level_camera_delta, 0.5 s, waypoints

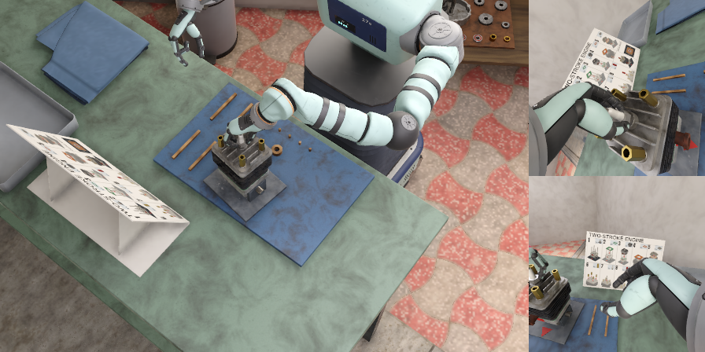R -200 1405 1110, 34 79 -52, -83 0 -56, 19, tips 13 17 105, 13 61 106, 5 37 62. L -80 1480 915, 0 100 1, 99 0 13, 15, tips 12 -27 104, 19 -55 105, 5 -54 104. Base. Camera 1719, -2 87 48, 100 2 0

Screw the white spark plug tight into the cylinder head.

R500500501500500500501t500501500i500499500m500500500 L499500501500583501485t502487496i499508498m500506498 B500500500
